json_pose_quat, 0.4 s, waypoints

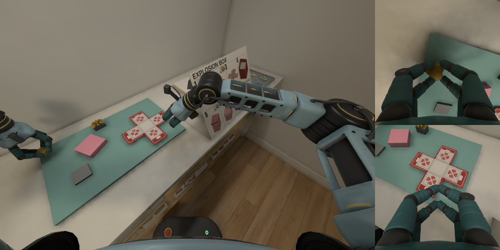R 476 78 922, 22 61 -76, 94 -33 0, 0, tips 19 -2 130, 19 7 131, -19 5 130, -19 -5 130. L 370 556 859, 0 0 -100, 87 -50 0, 8, tips 19 11 130, 19 -13 130, -19 -11 130, -19 13 130. Base. Camera 131 2 1280, 66 0 -75, 0 -100 0
{"right": {"position": [0.476, 0.078, 0.922], "rotation": [0.198, -0.767, -0.542, -0.280], "gripper": 0.000, "thumb": [0.019, -0.002, 0.130], "index": [0.019, 0.007, 0.131], "middle": [-0.019, 0.005, 0.130], "ring": [-0.019, -0.005, 0.130]}, "left": {"position": [0.370, 0.556, 0.859], "rotation": [0.001, -0.865, -0.501, -0.001], "gripper": 0.008, "thumb": [0.019, 0.011, 0.130], "index": [0.019, -0.013, 0.130], "middle": [-0.019, -0.011, 0.130], "ring": [-0.019, 0.013, 0.130]}, "base": [0.000, 0.000, 0.000]}

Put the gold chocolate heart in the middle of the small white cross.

{"right": {"thumb": [0.019, 0.022, 0.113], "index": [0.019, -0.032, 0.100], "middle": [-0.019, -0.031, 0.101], "ring": [-0.019, 0.031, 0.101]}, "left": {"position": [0.428, 0.424, 0.881], "rotation": [0.003, -0.723, -0.691, -0.001], "gripper": 0.000, "thumb": [0.019, 0.010, 0.129], "index": [0.019, -0.007, 0.128], "middle": [-0.019, -0.008, 0.129], "ring": [-0.019, 0.006, 0.128]}}
